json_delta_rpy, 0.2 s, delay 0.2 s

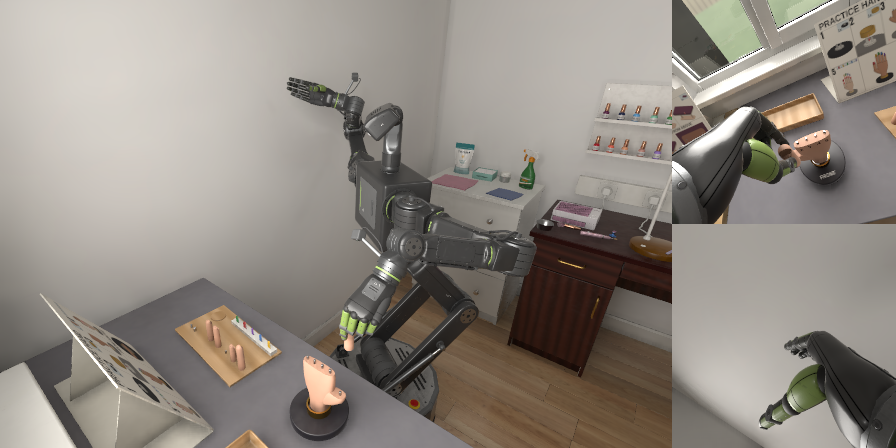R 272 -279 673, 88 39 27, 37 -92 14, 96, tips 15 -12 123, 21 106 124, 4 106 125, -13 107 122, -28 104 102. L 333 551 241, 21 -15 -97, -76 -65 -6, 7, tips 16 -31 124, 15 -62 126, 7 -44 64, -10 -43 56, -22 -42 51. Base. Camera 535 1161 789, -25 -87 -42, -96 27 1

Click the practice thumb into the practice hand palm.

{"left": {"position": {"x": 8.6, "y": 15.2, "z": -19.7}, "grip": 0.00, "thumb": {"thumb_x": 0.7, "thumb_y": -3.9, "thumb_z": -1.9}, "index": {"index_x": 0.5, "index_y": 3.3, "index_z": -1.1}}}
